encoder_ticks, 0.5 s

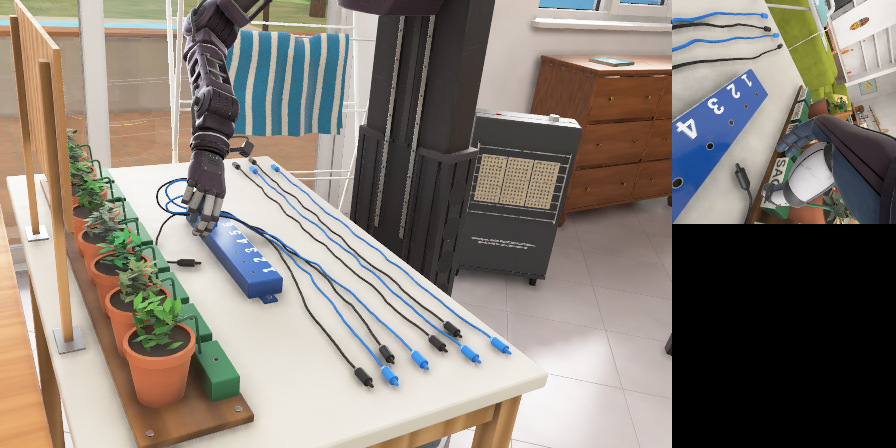R joints 40 25 -83 84 21 -34 3, 472 12 82, 35 -13 -93, 36 93 1, 40, tips 13 14 105, 20 66 106, 5 68 105, -8 33 55, -18 32 50. Torso joints 841. Base. Camera 1025 857 536, -66 -63 -40, -72 69 9
2503,2333,1108,3007,2283,1658,2084,40,13,14,105,20,66,106,5,68,105,-8,33,55,-18,32,50,841,0,0,2048

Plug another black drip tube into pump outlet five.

2570,2327,1073,2894,2627,1730,2034,19,13,27,103,19,54,105,5,55,104,-8,34,55,-18,32,50,841,0,0,2048
